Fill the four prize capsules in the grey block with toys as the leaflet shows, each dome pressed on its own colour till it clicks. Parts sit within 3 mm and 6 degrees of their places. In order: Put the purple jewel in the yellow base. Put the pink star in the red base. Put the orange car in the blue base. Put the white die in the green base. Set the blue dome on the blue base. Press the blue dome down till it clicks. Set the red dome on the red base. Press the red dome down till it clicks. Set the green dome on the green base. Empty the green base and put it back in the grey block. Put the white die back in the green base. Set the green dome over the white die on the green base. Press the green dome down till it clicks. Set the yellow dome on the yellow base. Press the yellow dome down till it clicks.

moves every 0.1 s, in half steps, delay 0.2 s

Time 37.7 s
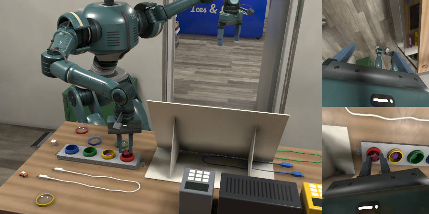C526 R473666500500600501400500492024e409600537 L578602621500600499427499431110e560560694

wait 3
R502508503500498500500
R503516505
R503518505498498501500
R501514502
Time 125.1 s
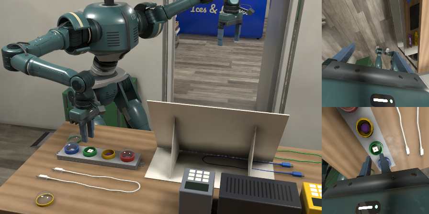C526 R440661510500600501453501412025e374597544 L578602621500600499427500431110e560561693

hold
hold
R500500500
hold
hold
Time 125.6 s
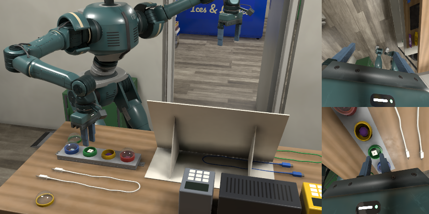C526 R441663508500600500453500412025e375598544 L578602621500600499427499431110e560561693

R501512502500500500476
R501524502
R501530502
R501526502
R501522502
R500522500
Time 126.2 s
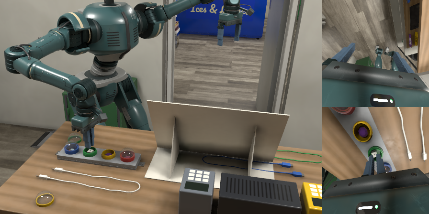C526 R441667509500600501453501412004e375599544 L578602621500600499427499431110e560561693

R499514498
R499506498498498501500
R499500498498490501500
R499500498500484500500
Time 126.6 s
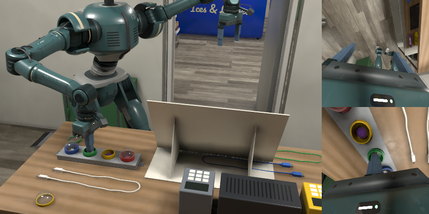C526 R441672509500600501453501412000e376600543 L578602621500600499427499431110e560561693

R499500498502482499500
R497500499500482500500
R497500499500488500500
R499498498
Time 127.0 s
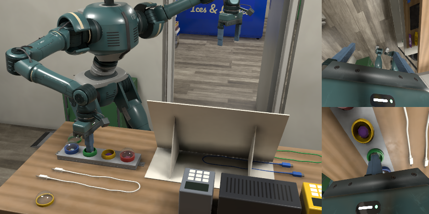C526 R441672509500600500462500408000e376600543 L578602621500600499427499431110e560561693

R499480498
R500462500
R501456502
R503462501
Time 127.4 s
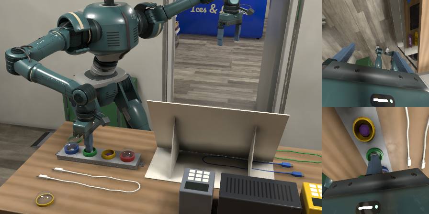C526 R440670508500600500467500406000e375600544 L578602621500600499427499431110e560561693

R502476499
hold
hold
hold
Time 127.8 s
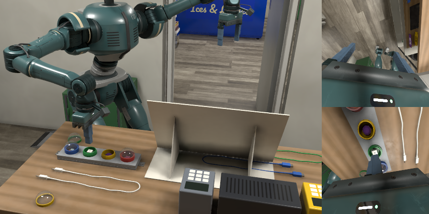C526 R441662508500600500467500406000e374598544 L578602621500600499427499431110e560561693

hold
R492490513500500500540
R481478529499502498540
R462476554497508492540
R445484580494514487540
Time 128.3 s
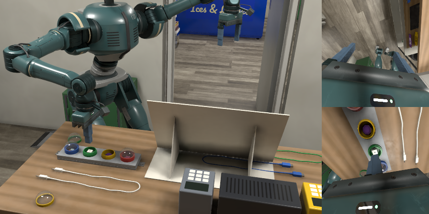C526 R440662509500600500467500406002e374598544 L578602621500600499427499431110e560561693

R435496594493516486540
R434508596494516484535
R448524578497512488500
R461538557498506494500
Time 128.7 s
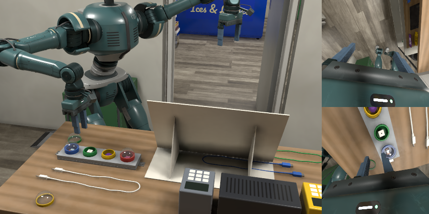C526 R429658524508600496459499409038e356595555 L578602621500600499427499431110e560561693

R476540533
R490532514
R496518505
hold
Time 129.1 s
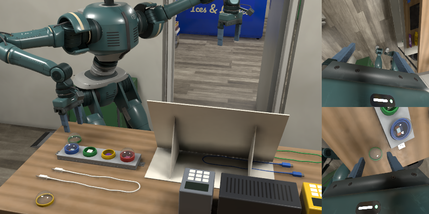C526 R421665537513599493454500411064e345592566 L578602622500600499427499431110e560561693

R500502500
hold
hold
hold
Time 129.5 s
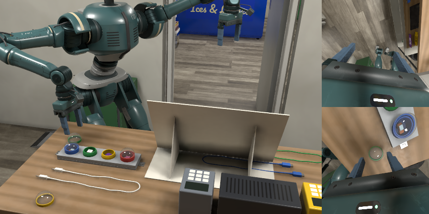C526 R420667538513599493454500411064e345592566 L578602622500600499427499431110e560561693

R500514500
R500528500
R500536500
R500536500
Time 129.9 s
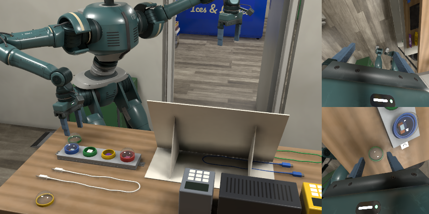C526 R420669538513599493454500411064e345592566 L578602622500600499427499431110e560561693

R500530500
R500522500
hold
hold
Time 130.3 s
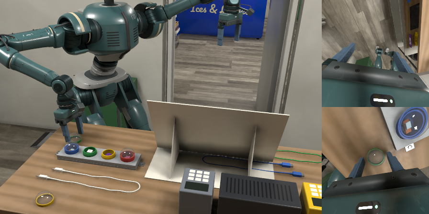C526 R420676538513599493454500411064e347593564 L578602621500600499427499431110e560561693

hold
R500500500499500498497
hold
R500500500500500500497
R500500500
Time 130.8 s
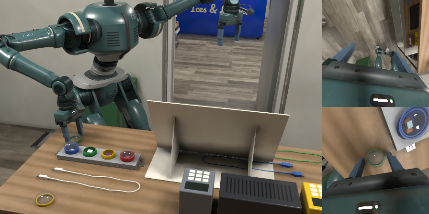C526 R420677538513599493454500411062e347593564 L578602621500600499427499431110e560561693

R500500500500500500497
hold
R500500500500500500497
R500500500
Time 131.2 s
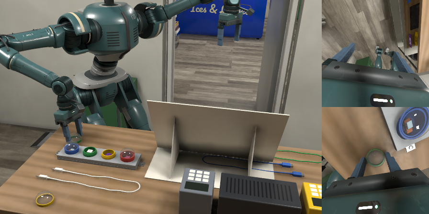C526 R420677538513599493454500411056e347593564 L578602621500600499427499431110e560561693

R500500500500500500497
hold
R500500500500500500497
hold
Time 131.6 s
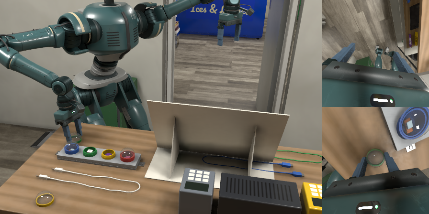C526 R420677538513599493454500411051e347593564 L578602621500600499427499431110e560561693

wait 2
R500482500
R502460496
R511432483
R522418468
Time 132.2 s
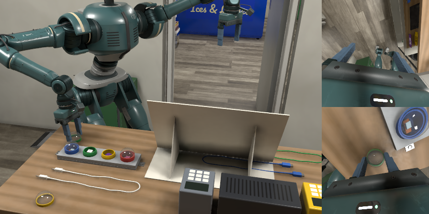C526 R420675538513599493454500411050e347593564 L578602621500600499427499431110e560561693

R542428441
R558454418
R566484408
R561506411e573512440
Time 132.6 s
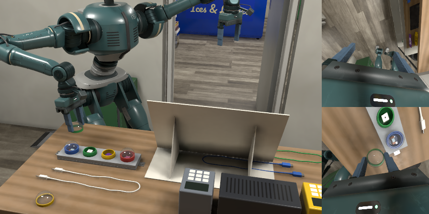C526 R427660528514599493454500411050e349593562 L578602622500600499427499431110e560561693

R549524429e566510451
R535536448e548508468
R519538468
R507530486
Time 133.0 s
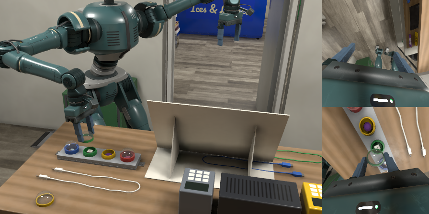C526 R439661512513599494454500411050e363596550 L578602622500600499427500431110e560560694

R501518497
hold
hold
hold
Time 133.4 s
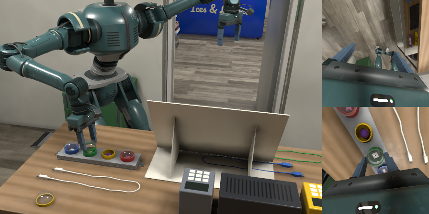C526 R440667509513599493454500411050e368598547 L578602621500600499427499431110e560561693

hold
hold
hold
R500504500
R502508499
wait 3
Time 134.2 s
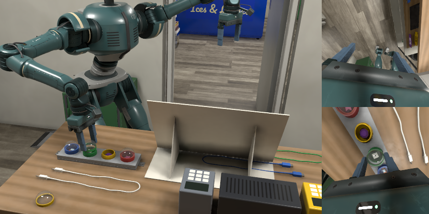C526 R441667509513599493454500411050e368598547 L578602621500600499427499431110e560561693

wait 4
R501502502
R501504502
hold
hold
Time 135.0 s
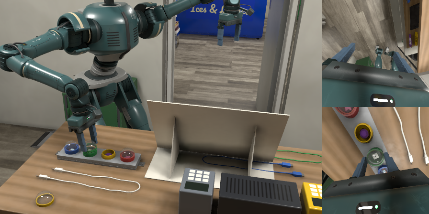C526 R441668509513599493454500411050e368598547 L578602621500600499427499431110e560561693

hold
R500504500
R500508500
R500508500
R500506500
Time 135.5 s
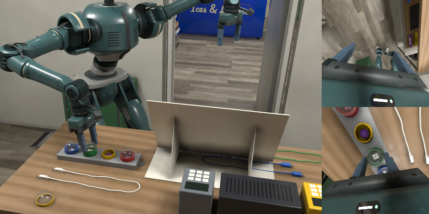C526 R441669509513599493454500411050e368598547 L578602622500600499427499431110e560561693

R500504500
hold
hold
hold
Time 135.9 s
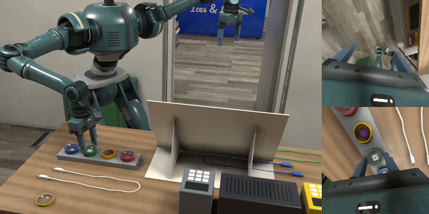C526 R441670509513599493454500411050e368599547 L578602621500600499427499431110e560561693

hold
R498482501
R496462508
R481448529500502500500
R462446554
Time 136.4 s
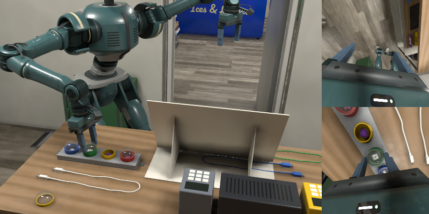C526 R441667509514599493454500411050e368598547 L578602621500600499427499431110e560561693

R443460576
R434486592
R435516591
R443538581
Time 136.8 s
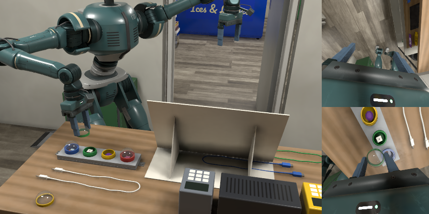C526 R431658522513599492453499412050e357595554 L578602622500600499427499431110e560561693

R460554555
R476560533
R488550515
R496536505
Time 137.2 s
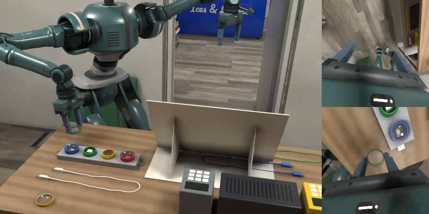C526 R421667536513599492453500412050e346592565 L578602622500600499427499431110e560561693

R498526501
R500520500
R500518500
R500516500
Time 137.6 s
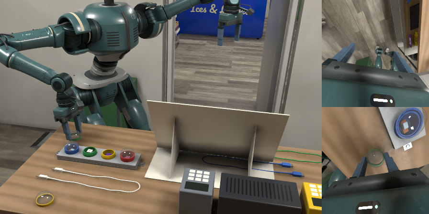C526 R420674538513599493453500412050e346593565 L578602621500600499427499431110e560561693

hold
R500502500500500500515
hold
hold
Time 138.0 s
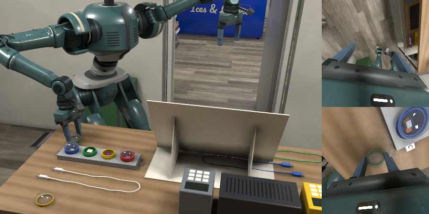C526 R420677538513599493453500412050e347593564 L578602621500600499427499431110e560561693

hold
R500498500
R500480500
R500462500
